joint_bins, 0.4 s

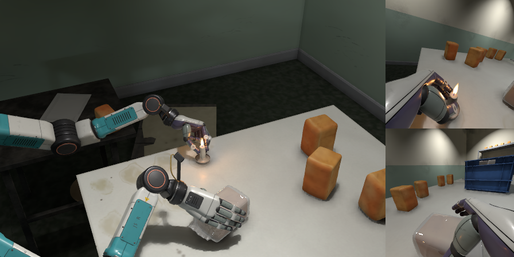R joints 53 32 -41 101 -2 -86 113, 703 -226 70, 68 19 -71, 40 -91 14, 93, tips 15 -18 118, 21 112 114, 4 113 119, -12 113 115, -28 109 93. L joints 59 11 -18 61 57 -60 24, 757 55 45, 0 -77 -64, -100 0 -1, 13, tips 15 -34 121, 24 -63 123, 6 -62 122, -8 -28 65, -17 -31 57. Torso joints 278. Camera 330 -953 932, 30 75 -59, 92 -38 -2

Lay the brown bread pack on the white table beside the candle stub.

139 137 110 128 138 128 142 255 128 128 128 128 128 128 128 128 128 128 128 128 128 128 128 128 128 128 128 128 128 128 0 128 128 128 128 128 128 128 128 128 128 128 128 128 128 128 128
